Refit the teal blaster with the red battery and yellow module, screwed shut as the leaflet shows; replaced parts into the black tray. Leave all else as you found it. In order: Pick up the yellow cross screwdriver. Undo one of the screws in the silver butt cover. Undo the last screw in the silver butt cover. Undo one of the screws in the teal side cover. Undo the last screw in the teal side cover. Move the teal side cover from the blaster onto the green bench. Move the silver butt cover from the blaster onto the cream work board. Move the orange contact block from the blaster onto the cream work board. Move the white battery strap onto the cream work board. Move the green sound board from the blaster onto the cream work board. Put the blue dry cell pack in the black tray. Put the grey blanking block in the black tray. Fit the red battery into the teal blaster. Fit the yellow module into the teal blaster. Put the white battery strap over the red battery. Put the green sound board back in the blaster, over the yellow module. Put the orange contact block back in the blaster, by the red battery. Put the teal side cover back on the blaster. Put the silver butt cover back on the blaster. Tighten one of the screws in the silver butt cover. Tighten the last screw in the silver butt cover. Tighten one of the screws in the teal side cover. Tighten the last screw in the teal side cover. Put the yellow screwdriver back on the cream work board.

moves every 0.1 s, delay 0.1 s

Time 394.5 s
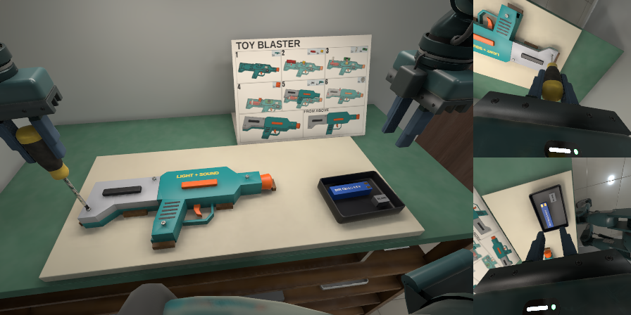C543 R568563328499600500512500401030e621538284 L423563316499600500401499489029e379527257 E481543

hold
hold
L500500500e500496499
L500497500500497500500
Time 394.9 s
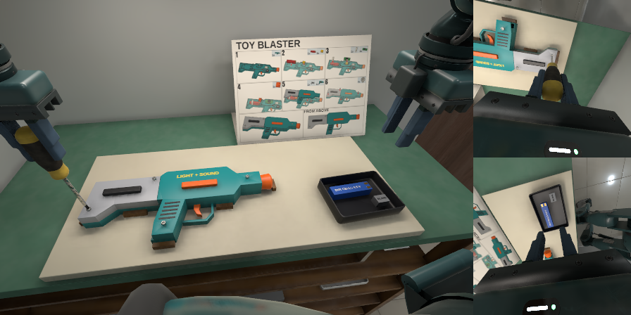C543 R568563328499600500512500401030e621538284 L423563316499600500400499494029e379526257 E481543

L499497500500476500500
L500498500500454500500
L500499501500442500500e501494499
L500499501500441500500
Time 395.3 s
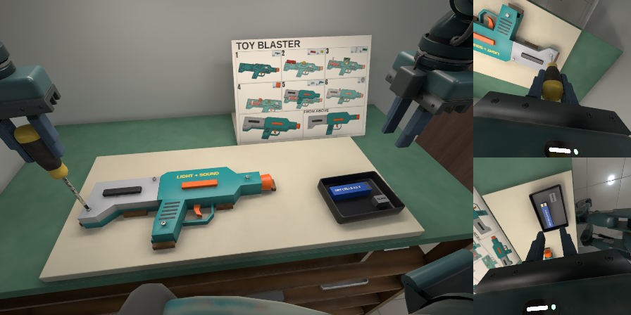C543 R568563328499600500512500401030e621538284 L423563316500600500412500452029e379524257 E481543

L500499500500441500500
L499500500500440500500e500493497
L499500500500439500500
L500499500500439500500
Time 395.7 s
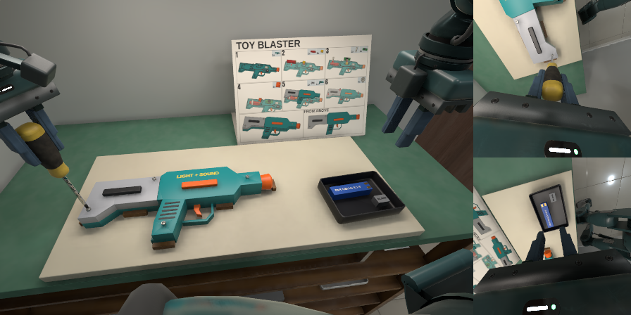C543 R568563328499600500512500401030e621538284 L423563316499600500480500402029e379522256 E481543

L500500499500440500500e501493498
L500500500500440500500
L500499500500440500500
L500499500500440500500e501493498
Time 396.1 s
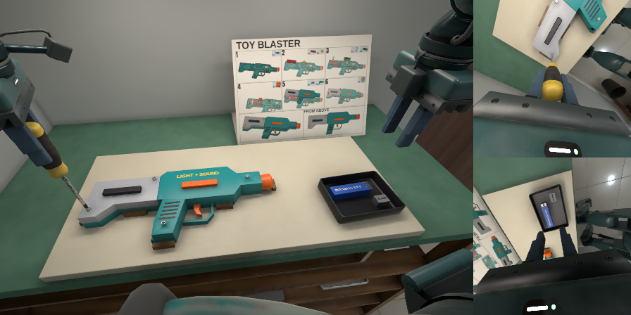C543 R568563328499600500512500401030e621538284 L423562316499600500563500422029e379519255 E481543

L500500500500440500500
L500500499500441499500
L500500500500440499500e501492497
L500500500500439500500
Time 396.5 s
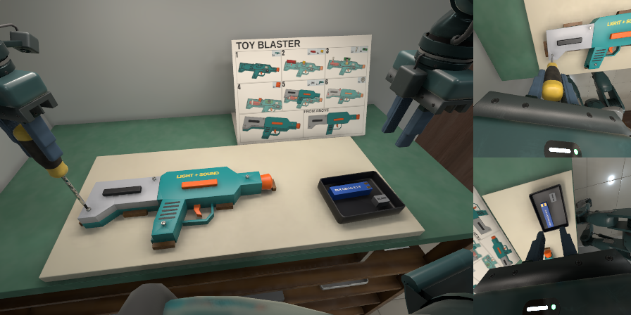C543 R568563328499600500512500401030e621538284 L423563316500600499600500498029e380517254 E481543

L501499500500440500500
L501500499500440500500e502492497
L500500500500440500500
L500499500500440500500
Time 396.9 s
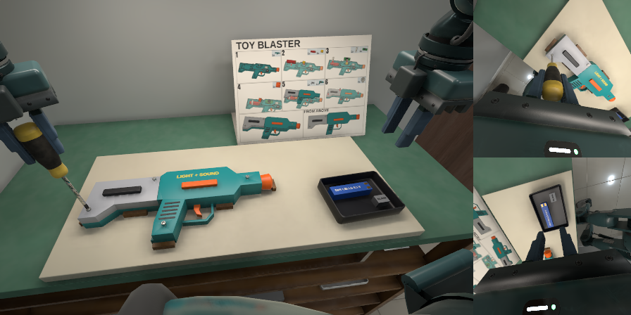C543 R568563328499600500512500401030e621538284 L423563316500600499573500568029e380514253 E481543

L500499500500440500500e502491497
L500500500500444500500
L501503500500464500500
L500506500500490500500
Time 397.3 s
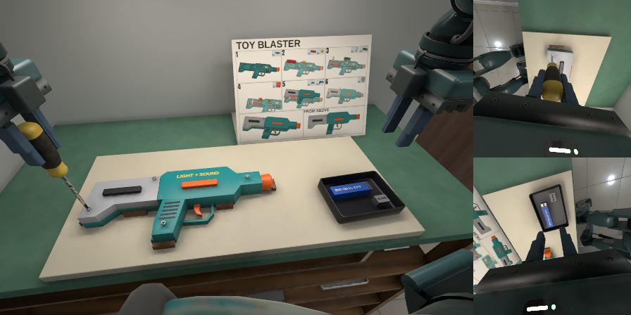C543 R568563328499600500512500401030e621538284 L423563316500600500489500599029e381510252 E481543

L499505500500517500500
L499503500500538500500e498505500
L499503500500552500500
L500503500500559500500
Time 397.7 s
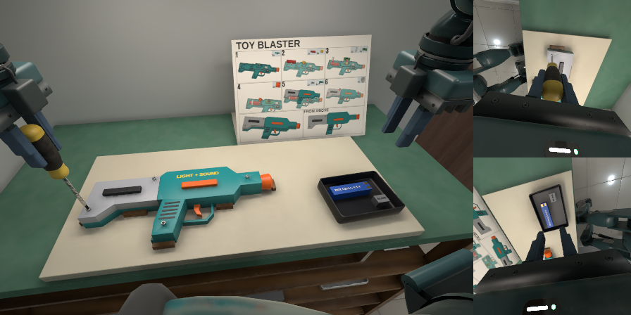C543 R568563328499600500512500401030e621538284 L423563316500600500511500599029e381512253 E481543

L499503500500561500500e497509502
L499503500500563500500
L499503500500562500500
L499503500500562500500e499507503
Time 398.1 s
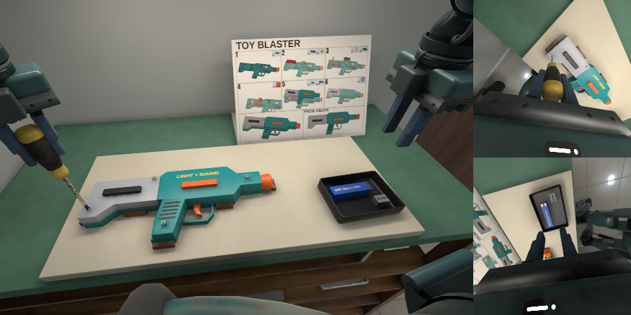C543 R568563328499600500512500401030e621538284 L423563316500600500589500546029e380516254 E481543

L499503501500562500500
L499503501500563500500
L500503500500563501500e499507502
L500503500500562501500
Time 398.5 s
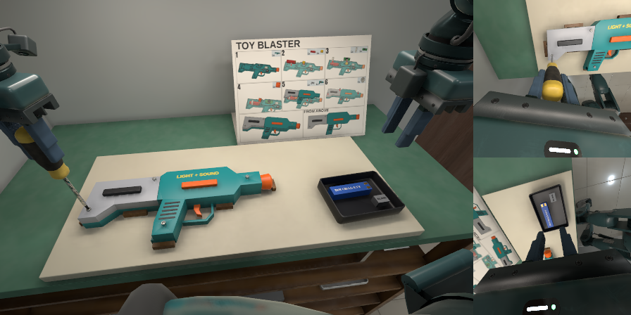C543 R568563328499600500512500401030e621538284 L423563316500600499592499460029e379519255 E481543

L499503500500562500500
L499504501500562500500e499507502
L499504501500562500500e499505501
L500504500500562500500e499506501
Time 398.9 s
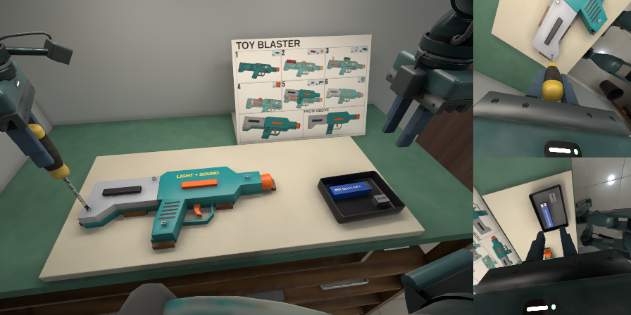C543 R568563328499600500512500401030e621538284 L423563316500600500527500404029e379521256 E481543

L500504500500562500500e498509501
L500504500500563500500e499508502
L500504500500563500500e498507500
L500504500500563500500e499507501
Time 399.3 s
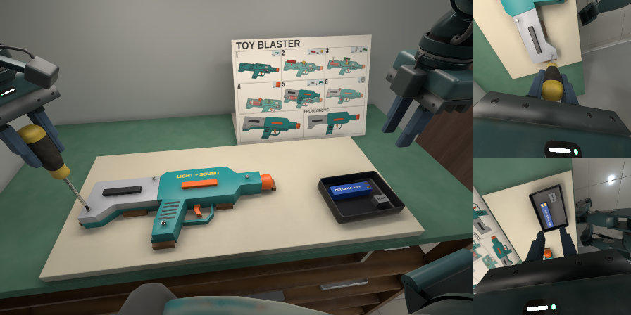C543 R568563328499600500512500401030e621538284 L423563316499600500442500419029e379523256 E481543

L500504500500563500500e499507501
L499504500500559500500e499507501
L499504500500537500500
L499504500500515500500
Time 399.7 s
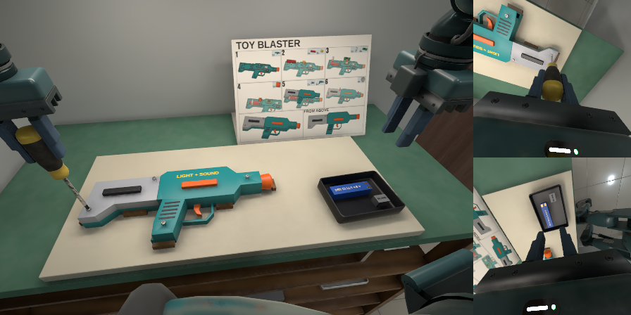C543 R568563328499600500512500401030e621538284 L423563316500600500401500489029e378525257 E481543

hold
hold
L500500500
L500497501500497500500
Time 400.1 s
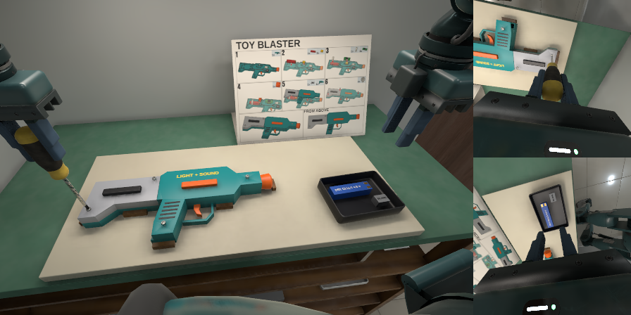C543 R568563328499600500512500401030e621538284 L423563316500600500400500494029e378525257 E481543

L500497501500476500500
L500498500500454500500
L500499500500443500500e500493498
L500499500500441500500
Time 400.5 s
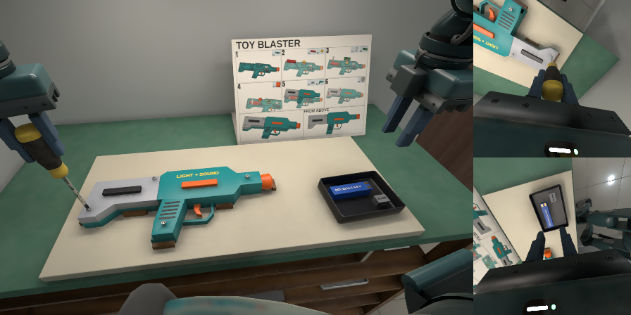C543 R568563328499600500512500401030e621538284 L423563316500600500412500452029e379525257 E481543

L500499500500439500500
L499500500500439500500e501493498
L499500500500440500500
L500500500500440500500
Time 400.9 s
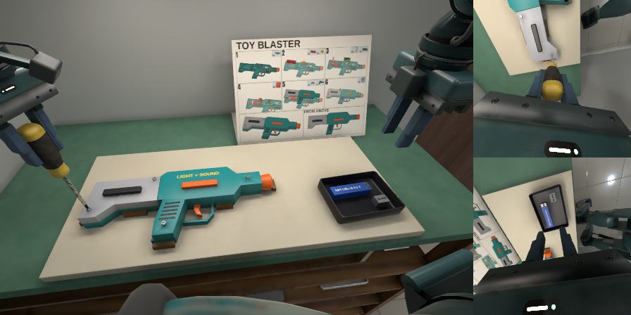C543 R568563328499600500512500401030e621538284 L423563316499600500492500400029e379521256 E481543

L500500500500440500500e501493498
L500500500500440500500
L500499500500440500500
L500499499500440500500e501493498
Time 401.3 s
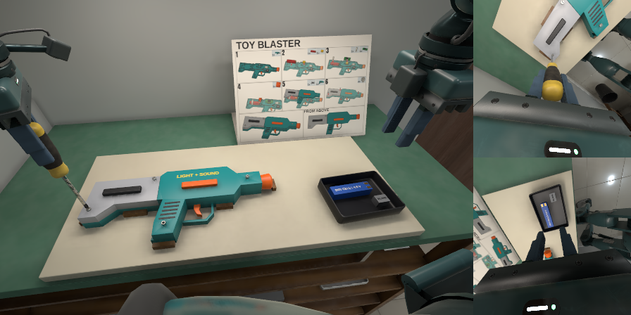C543 R568563328499600500512500401030e621538284 L423563316499600500571500430029e379519255 E481543

L500500499500440500500
L500500500500440500500e501492497
L500500500500440499500
L500499500500440499500
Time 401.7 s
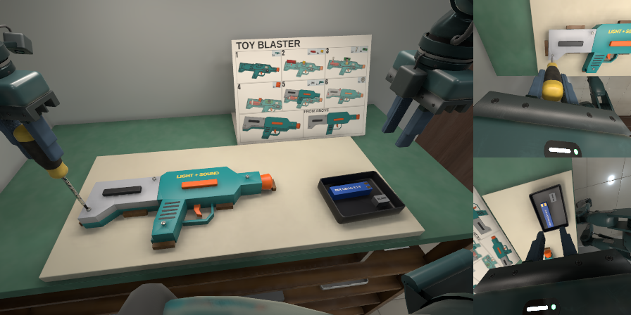C543 R568563328499600500512500401030e621538284 L423563316500600499600500509029e380516254 E481543

L500500500500439500500e502491497
L500500500500440500500
L501499500500440500500
L500499500500440500500e502491497
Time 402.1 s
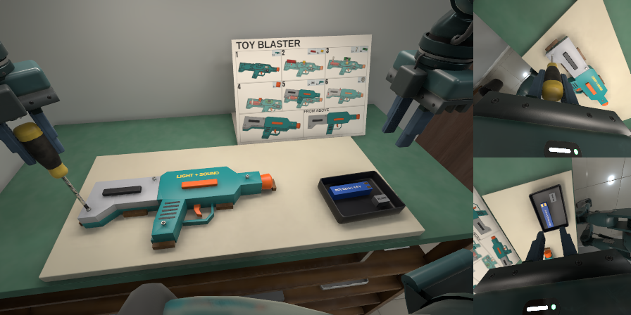C543 R568563328499600500512500401030e621538284 L423563316500600500556500583029e380513253 E481543

L500500500500440500500
L501500500500444500500
L501503500500464500500
L500506500500490500500e500498499
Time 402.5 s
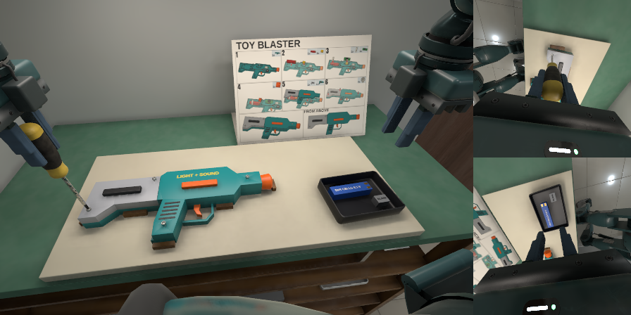C543 R568563328499600500512500401030e621538284 L423563316500600500489500599029e381510252 E481543

L499505500500517500500e499501499
L500503500500538500500e498506501
L500503500500550500500
L499503500500554500500
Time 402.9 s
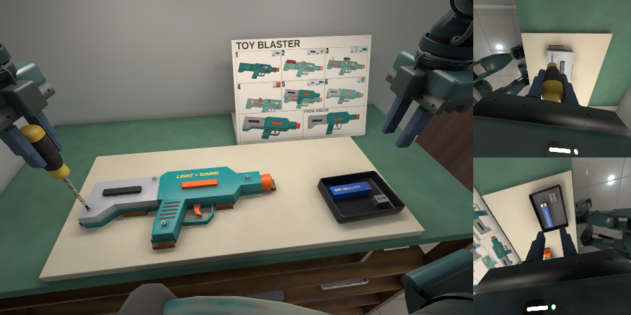C543 R568563328499600500512500401030e621538284 L423564316500600500520500598029e381511253 E481543

L499503500500556500500e497508501
L499503500500556500500
L499503500500556500500
L499503500500556500500e498508502
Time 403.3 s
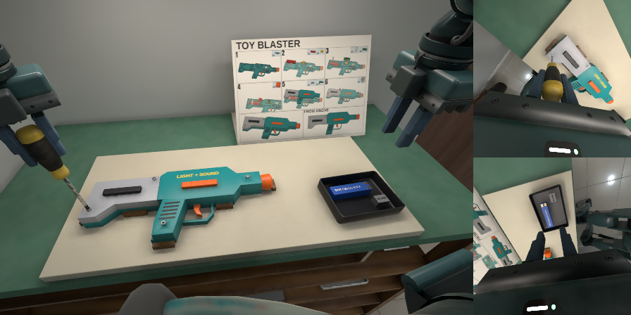C543 R568563328499600500512500401030e621538284 L423564316500600500589500545029e380515254 E481543

L499503500500556500500
L499503500500556500500
L499503500500556500500e499507502
L499503500500552500500
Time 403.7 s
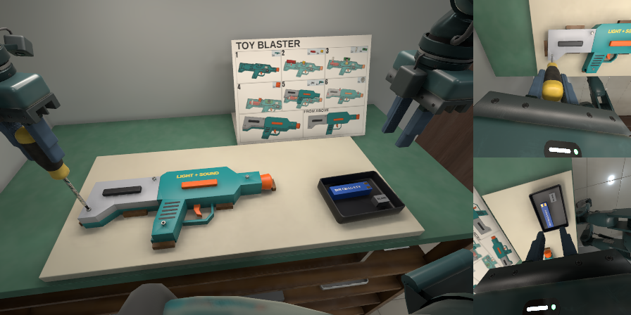C543 R568563328499600500512500401030e621538284 L423564316500600500598500478029e379517254 E481543

L500503500500535501500
hold
L499503500500504500500
hold
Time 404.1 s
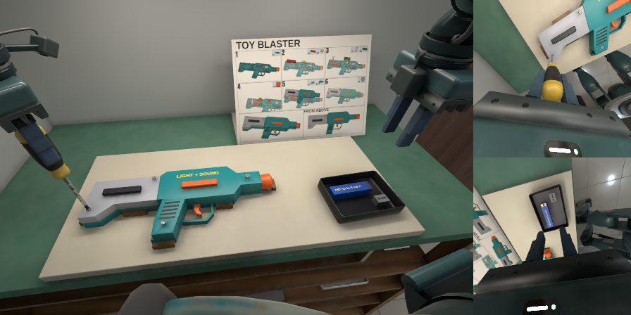C543 R568563328499600500512500401030e621538284 L423563316500600500582500442029e379519255 E481543

hold
L500503501500521501500
L500503501500538501500e500503502
L499503500500537500500
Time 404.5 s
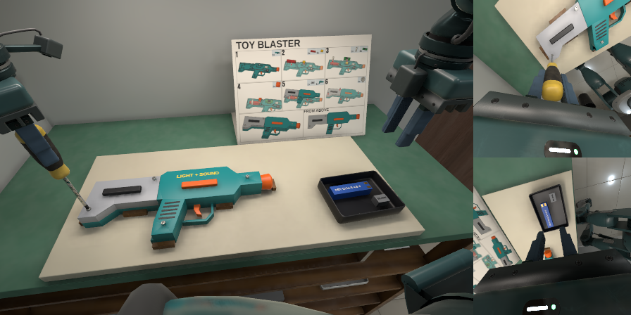C543 R568563328499600500512500401030e621538284 L423563316500600500564500423029e379519255 E481543

L499503500500526500500
L500503500500515500500
hold
hold
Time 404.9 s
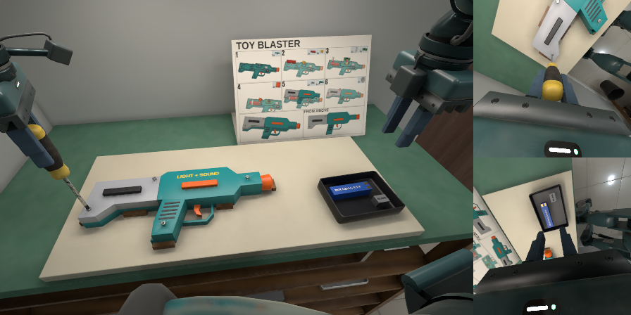C543 R568563328499600500512500401030e621538284 L423564316500600500546500411029e379520255 E481543

L500502500500498500500
L500501500500494500500
L500498500500495500500
L500494500500498500500
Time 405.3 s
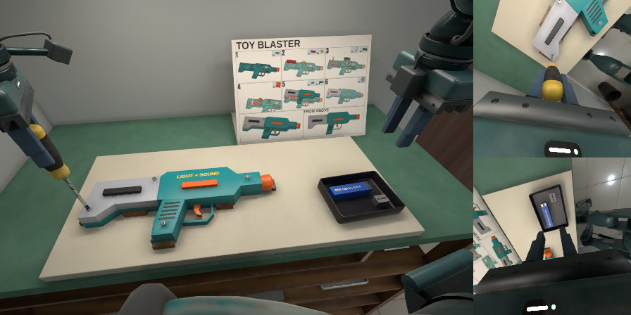C543 R568563328499600500512500401030e621538284 L423563316500600500551500414029e379520255 E481543

L500489500
L500486500500499500500
L502486502500493500500
L506487504500484500500
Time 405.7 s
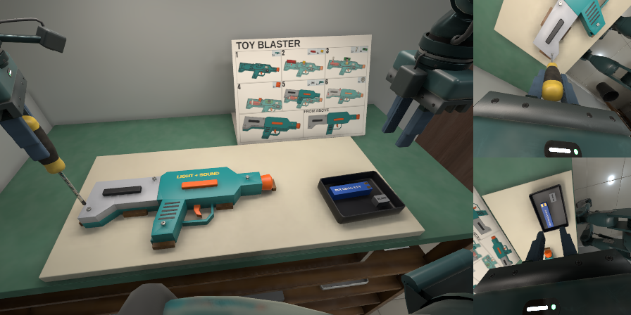C543 R568563328499600500512500401030e621538284 L423558316500600500555500416029e380518256 E481543

L511489508500470500500e510487507
L515492512500458500500e513486510
L518496514500449500500e516487513
L520499515500444500500e517489514
